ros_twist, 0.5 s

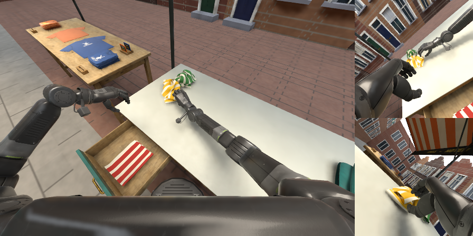R 661 10 856, 73 26 -63, 47 48 75, 33, tips 15 24 124, 21 72 126, 4 72 125, -13 73 121, -28 75 109. L 452 270 1013, 19 -18 -96, -69 67 -26, 46, tips 15 -16 124, 21 -77 125, 4 -77 125, -13 -78 122, -28 -80 109. Base. Head 0 54. Camera 67 2 1447, 58 0 -81, 0 -100 0

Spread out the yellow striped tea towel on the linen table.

right_twist: {linear: {x: -0.004, y: 0.033, z: -0.005}, angular: {x: 0.28, y: 0.10, z: -0.42}}
right_gripper: {position: 0.036}
right_thumb: {thumb_x: 0.000, thumb_y: 0.000, thumb_z: 0.000}
right_index: {index_x: 0.000, index_y: 0.000, index_z: 0.000}
right_middle: {middle_x: 0.000, middle_y: 0.000, middle_z: 0.000}
right_ring: {ring_x: 0.000, ring_y: 0.000, ring_z: 0.000}
right_little: {little_x: 0.000, little_y: 0.000, little_z: 0.000}
left_twist: {linear: {x: -0.001, y: 0.000, z: 0.000}, angular: {x: 0.00, y: 0.00, z: 0.00}}
left_gripper: {position: 0.046}
left_thumb: {thumb_x: 0.000, thumb_y: 0.000, thumb_z: 0.000}
left_index: {index_x: 0.000, index_y: 0.000, index_z: 0.000}
left_middle: {middle_x: 0.000, middle_y: 0.000, middle_z: 0.000}
left_ring: {ring_x: 0.000, ring_y: 0.000, ring_z: 0.000}
left_little: {little_x: 0.000, little_y: 0.000, little_z: 0.000}
cmd_vel: {linear: {x: 0.000, y: 0.000}, angular: {z: 0.000}}
head: {pan: 0.00, tilt: 0.00}
